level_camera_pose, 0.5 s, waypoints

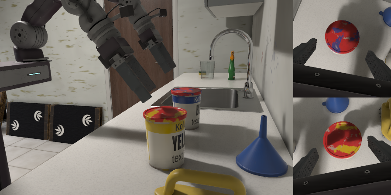R -2 110 561, 57 82 -7, -12 0 -99, 110. L 78 82 833, 50 86 -14, -26 0 -96, 110. Camera 301, -1 22 97, 100 4 0
R499528390557582493488500401110 L519521458550586486474500404110

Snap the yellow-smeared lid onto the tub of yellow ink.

R494522391557582493488500401110 L520521458
